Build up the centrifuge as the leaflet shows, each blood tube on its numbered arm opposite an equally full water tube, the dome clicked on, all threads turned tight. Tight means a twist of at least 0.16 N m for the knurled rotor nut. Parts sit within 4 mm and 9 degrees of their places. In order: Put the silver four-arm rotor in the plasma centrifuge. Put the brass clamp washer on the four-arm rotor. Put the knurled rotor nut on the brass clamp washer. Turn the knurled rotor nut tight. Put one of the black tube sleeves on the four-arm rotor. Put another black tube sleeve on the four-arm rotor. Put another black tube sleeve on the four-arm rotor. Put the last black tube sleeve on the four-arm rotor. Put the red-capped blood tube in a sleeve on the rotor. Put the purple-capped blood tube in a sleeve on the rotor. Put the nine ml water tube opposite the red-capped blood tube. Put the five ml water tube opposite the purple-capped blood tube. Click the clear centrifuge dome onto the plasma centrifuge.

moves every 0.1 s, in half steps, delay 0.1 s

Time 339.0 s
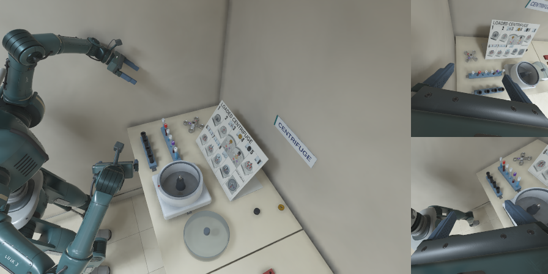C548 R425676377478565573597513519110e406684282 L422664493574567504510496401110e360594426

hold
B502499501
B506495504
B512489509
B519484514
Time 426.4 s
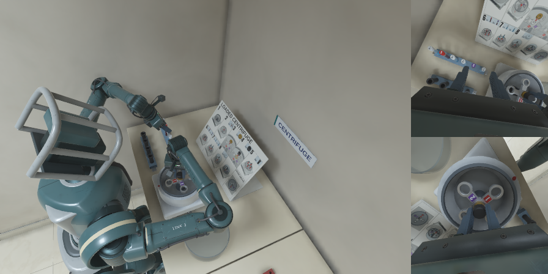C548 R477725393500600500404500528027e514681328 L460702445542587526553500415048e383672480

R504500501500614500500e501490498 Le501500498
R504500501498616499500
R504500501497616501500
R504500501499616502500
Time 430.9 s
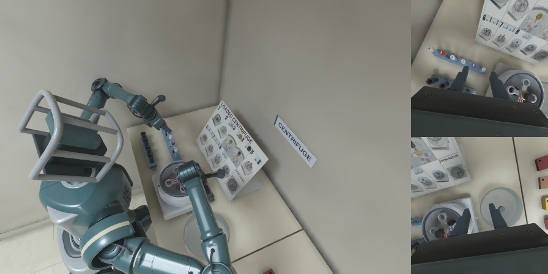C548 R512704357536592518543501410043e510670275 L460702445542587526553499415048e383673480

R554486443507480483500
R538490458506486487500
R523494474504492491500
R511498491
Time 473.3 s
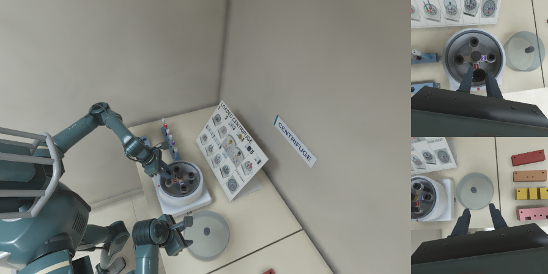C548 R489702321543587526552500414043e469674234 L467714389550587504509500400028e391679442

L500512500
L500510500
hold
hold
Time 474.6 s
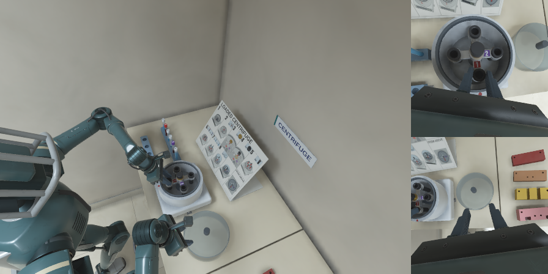C548 R489702321543587526552500414043e469674234 L466729389550587504509500400028e390687443

hold
L500502500
hold
hold
L500500500500500500511
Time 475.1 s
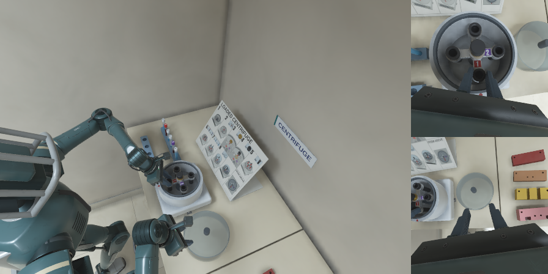C548 R489702321543587526552500414043e469674234 L467729389550587504509500400028e390687443

hold
hold
hold
L502494501
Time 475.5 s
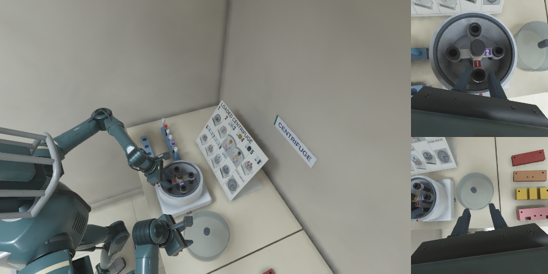C548 R489702321543587526552500414043e469674234 L467729389550587504509500400039e390687443

L501486503500498500500
L498474513500494500500
L495460528500490500500
L494454549501482498500
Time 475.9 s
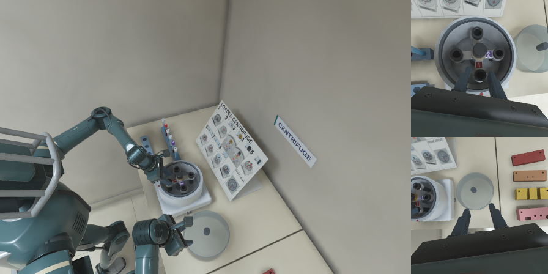C548 R489702321543587526552500414043e469674234 L466724391550587506513500401039e389684443

L492456569501474498500
L489466584499470497500
L488480593501466498500
L487492595501464498500e461492519
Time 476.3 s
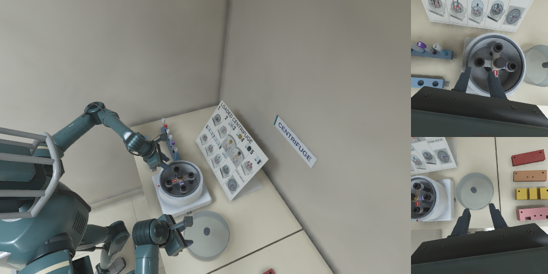C548 R489702321543587526552500414043e469674234 L464717408548586517534500406039e381681448

L487496595501464498500e462494518
L487500595501464498500e467496514
L487502595501464498500
L486500596501464498500
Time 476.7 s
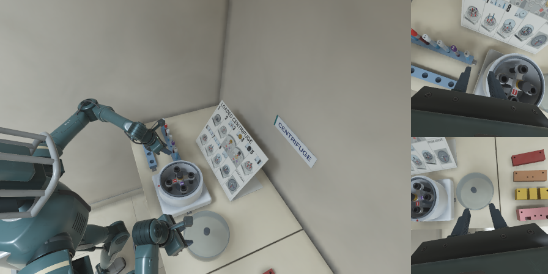C548 R489702321543587526552500414043e469674234 L461717429543585530557500418039e374681451

L484498595503464499500
L485500594503464499500
L485500594503466499500
L485500594501466498500
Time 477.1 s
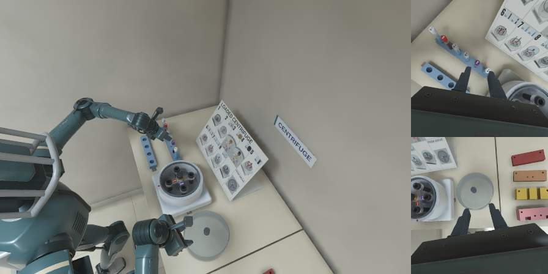C548 R489702321543587526552500414043e469674234 L458716449534584541577500436039e369681452

L485500594501464498500
L485504594503464499500
L485510591503464499500
L485522586503466499500e504502501
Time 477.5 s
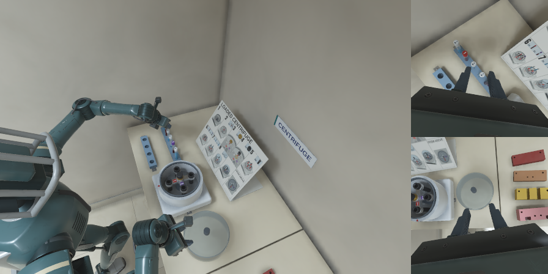C548 R489702321543587526552500414043e469674234 L454717469523584550591500458039e368682453

L485536579503470499500e506506499
L489542567503476499500
L491544549503482499500
L494536530501488498500
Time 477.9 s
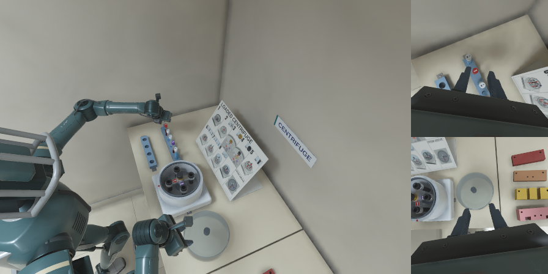C548 R489702321543587526552500414043e469675234 L452726484513583554597500476039e370684452

L498524513
L501510503500498500500
L500504500
L500502500
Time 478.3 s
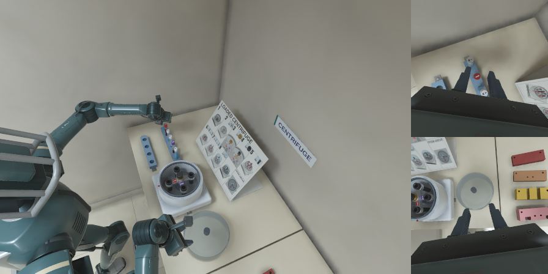C548 R489702321543587526552500414043e469675234 L452729486512583555598500479039e370685452

hold
hold
hold
L499506497
L499512497
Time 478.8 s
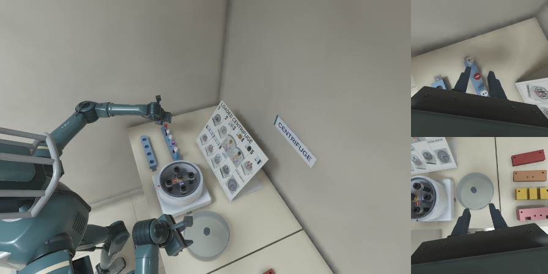C548 R489702321543587526552500414043e469675234 L452730485512583555598500479039e370686452

L497520498
L497526498
L498528499
L498526499
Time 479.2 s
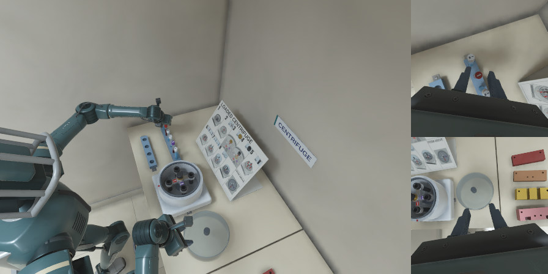C548 R489702321543587526552500414043e469675234 L451735485512583555598500479039e369688452

L501518498
L500512500
L500506500
hold
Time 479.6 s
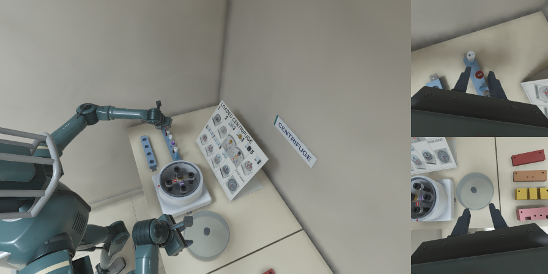C548 R489702321543587526552500414043e469675234 L451738485512583555598500479039e370689452

hold
L500500500500500500461
hold
hold
hold
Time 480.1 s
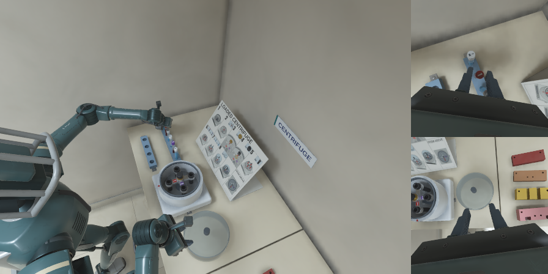C548 R489702321543587526552500414043e469675234 L451738485512583555598500479021e370689452

hold
hold
L500498500
L500490500
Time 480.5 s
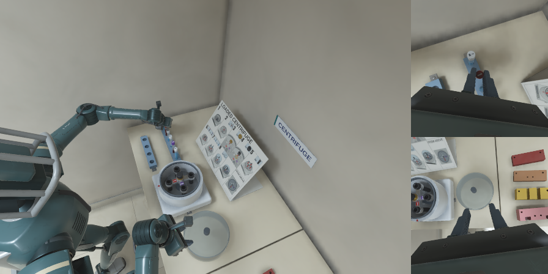C548 R489702321543587526552500414043e469675234 L451738485512583555598500479016e370689452

L500476500
L500456500
L500436500
L500416500
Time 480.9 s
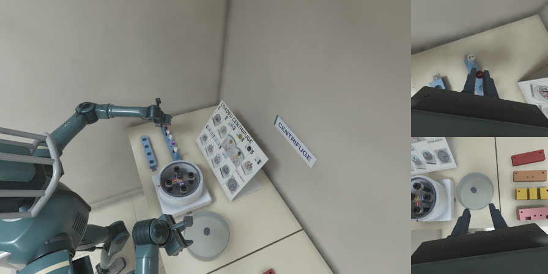C548 R489702321543587526552500414043e469675234 L451729485512583555598500479016e369686452

L501404498
L502400494500502500500
L503406485500504500500
L506426463500510500500
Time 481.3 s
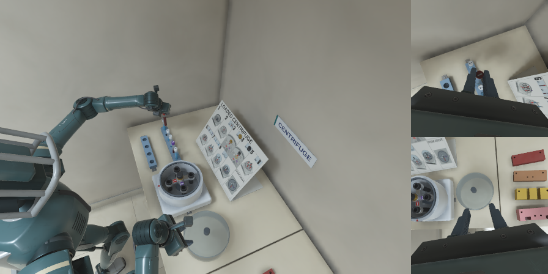C548 R489702321543587526552500414043e469675234 L451708483513583554597500478016e371678452

L510448442500514500500e499472497
L514472418500520500500
L518488401500526500500
L518498394500528500500
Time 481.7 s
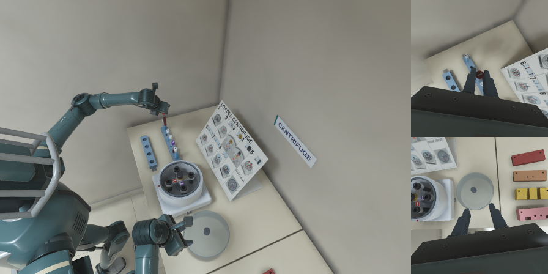C548 R489702321543587526552500414043e469675234 L454701467521583552593500463016e371674451

L518500391499528502500
L517500389499528502500
L519498390500528500500
L518498391500528500500
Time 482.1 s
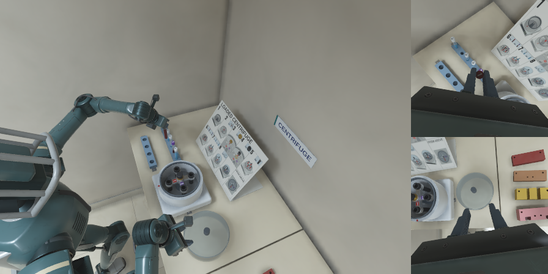C548 R489702321543587526552500414043e469675234 L458701443531583547584500445016e376674450

L519498390500528500500
L519498390500528500500
L517498389497528501500
L516498390497528501500e544490474
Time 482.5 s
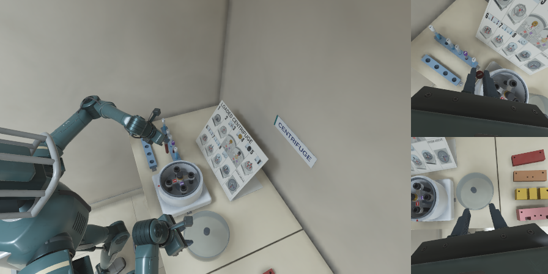C548 R489702321543587526552500414043e469675234 L462700420540583539570500429016e385673445

L516500390500528500500e547488469
L515502395500528500500e547490466
L515504402500526500500
L512506424500520500500
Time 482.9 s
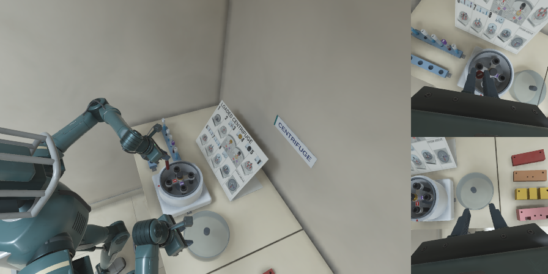C548 R489702321543587526552500414043e469675234 L465700397547583531555500416016e395671438

L510510446500514500500
L505512472
L502510489498504499500
L501506498
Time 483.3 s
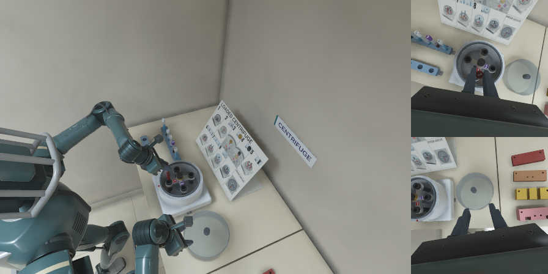C548 R489702321543587526552500414043e469675234 L467703389549583527549500413016e398672436

L500504500
hold
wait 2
L499502502
L498506499
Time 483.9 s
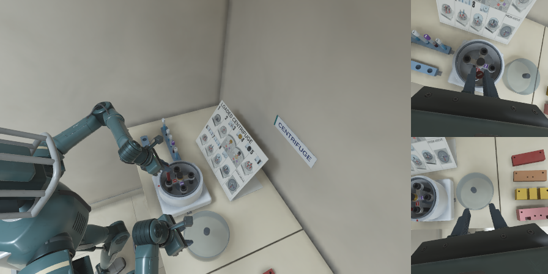C548 R489702321543587526552500414043e469675234 L467703389549583527548500412016e398672436

L498510499
L498512499
L500512500
L500512500
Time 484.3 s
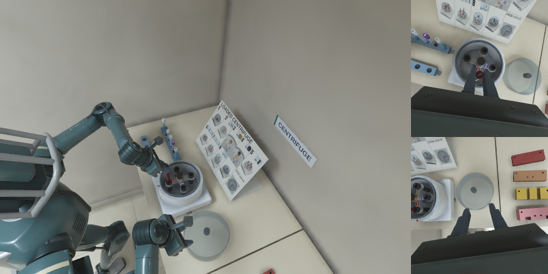C548 R489702321543587526552500414043e469675234 L466705389549583527548500412016e398673436

L500512500
L500510500
L500506500
hold
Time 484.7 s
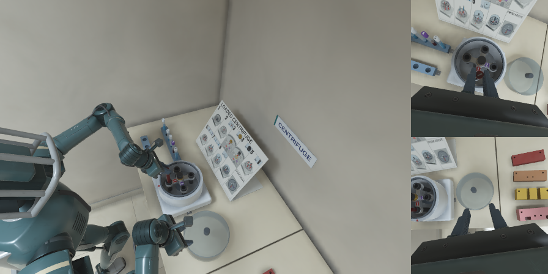C548 R489702321543587526552500414043e469675234 L466708389549583527548500412016e398674436

hold
hold
L500510500
L500524500
L500540500
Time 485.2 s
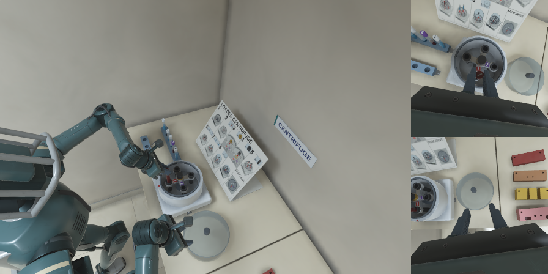C548 R489702321543587526552500414043e469675234 L466710389549583527548500413016e398676436

L501548498
L501548498
L499542497
L501530498
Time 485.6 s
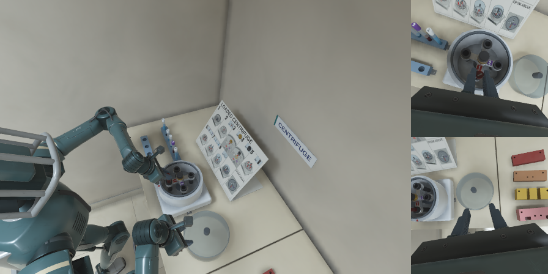C548 R489702321543587526552500414043e469675234 L466720389549583527548500412016e398681437

L500518500
L500508500
hold
hold
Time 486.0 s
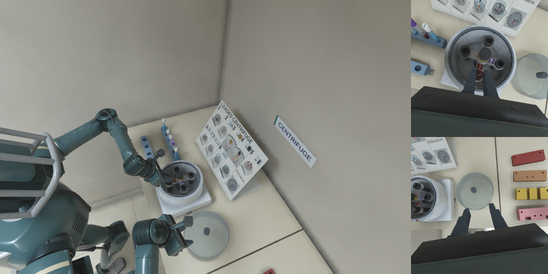C548 R489702321543587526552500414043e469675234 L466722389549583527548500412016e398682437

L500500500500500500520
hold
hold
hold
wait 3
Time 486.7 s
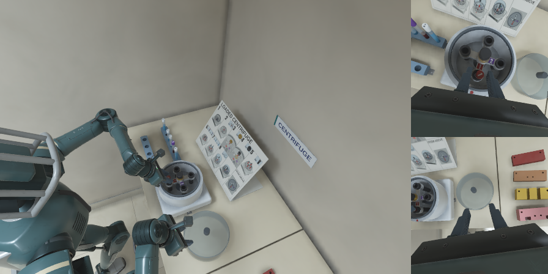C548 R489702321543587526552500414043e469675234 L466722389549583527548500412036e398682437

hold
L500498500
L500490500
L500478500
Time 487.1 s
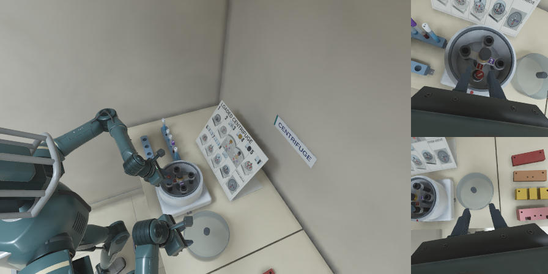C548 R489702321543587526552500414043e469675234 L466721389549583527548500412036e398682437

L501460503
L500446507
L500442522
L499450540
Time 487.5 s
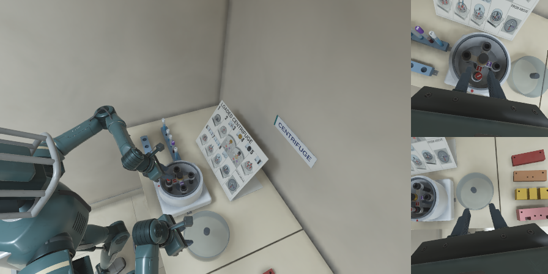C548 R489702321543587526552500414043e469675234 L466711391549583527548500412036e397677437

L500466565499502502500
L499482584499504502500
L497494594499504502500
L497500597e439506536
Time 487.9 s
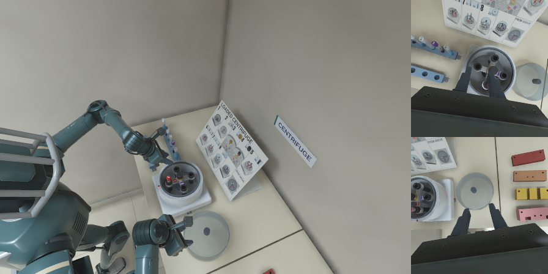C548 R489702321543587526552500414043e469675234 L466706407549584525546500411036e387676445

L499502598499504502500e440504532
L499504598
L499512595500504500500
L499524591
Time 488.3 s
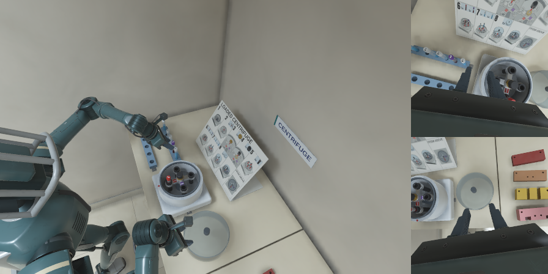C548 R489702321543587526552500414043e469675234 L466708428549584524544500410036e375678451

L498542583502502501500
L498556578501502503500
L498564571499502502500
L498566561500502500500
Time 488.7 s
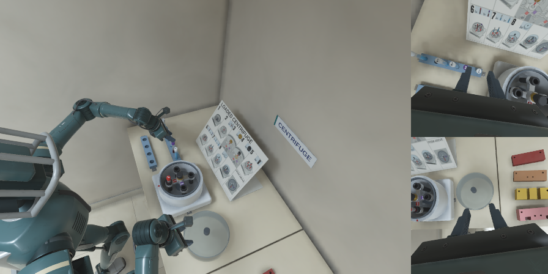C548 R489702321543587526552500414043e469674234 L465718445548585523542500409036e367684453

L499558545500502500500
L499546533
L500528517
L501514506
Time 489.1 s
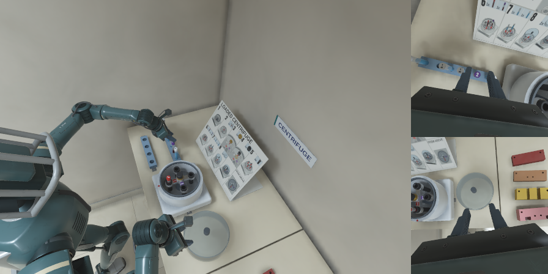C548 R489702321543587526552500414043e469674234 L465729453548585522542500409036e365688453

L500506500
hold
hold
L500500500
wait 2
L501506498
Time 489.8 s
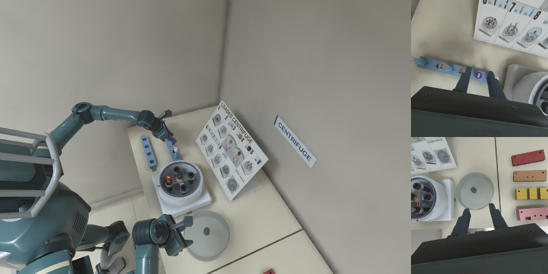C548 R489702321543587526552500414043e469674234 L465729453548585522542500409036e365688453

L501512498
L499520497
L499526497
L499530497
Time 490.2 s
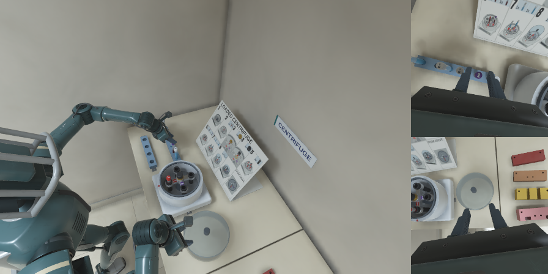C548 R489702321543587526552500414043e469674234 L465733452548585522542500409036e365690453

L501526498
L500518500
L500512500e500498500
hold
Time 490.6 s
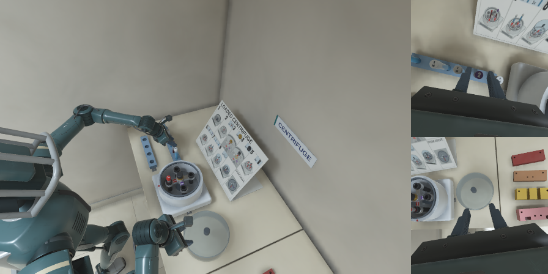C548 R489702321543587526552500414043e469674234 L465738452548585522542500409036e365691453

hold
L500500500
hold
L500500500500500500464
hold
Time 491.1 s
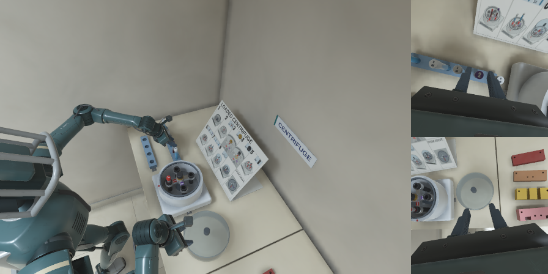C548 R489702321543587526552500414043e469674234 L465738452548585522542500409031e365691453

hold
hold
hold
hold
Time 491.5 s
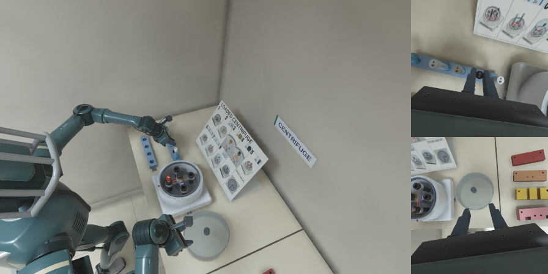C548 R489702321543587526552500414043e469674234 L465738452548585522542500409016e365691453

L500498500
L500490500
L500478500
L500460500
L500440500
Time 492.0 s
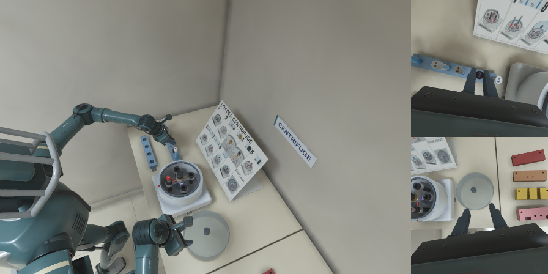C548 R489702321543587526552500414043e469674234 L465733452548585522542500409016e365689453

L500420500
L500408500
L500400500
L501398498
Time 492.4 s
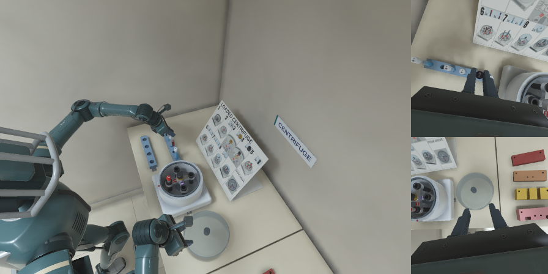C548 R489702321543587526552500414043e469674234 L465714452548585522542500409016e366682453

L502400494500502500500
L503408488e517454492
L510428468500506500500
L514448447500508500500
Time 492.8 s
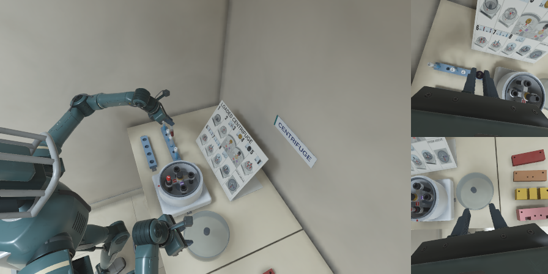C548 R489702321543587526552500414043e469675234 L466695449549585521540500408016e370674452

L521472422500512500500
L525490406500516500500
L529498396500518500500
L528500394500516500500
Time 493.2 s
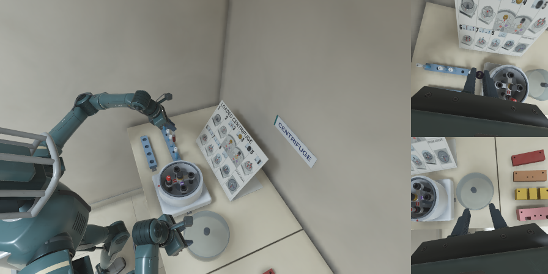C548 R489702321543587526552500414043e469675234 L471691430551585516530500404016e378671448

L527500395500516500500
L527500395500518500500
L527500395498518499500
L527500395498518499500
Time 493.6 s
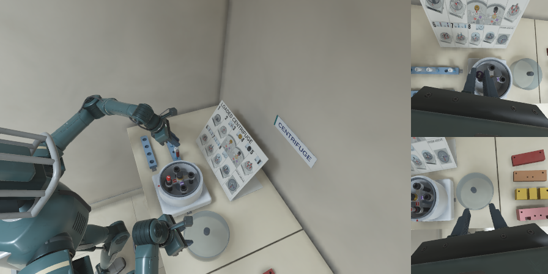C548 R489702321543587526552500414043e469675234 L477691407552585509517500402016e389670442

L526502397500518500500
L525508401500516500500
L521522418500512500500
L515536438500510500500
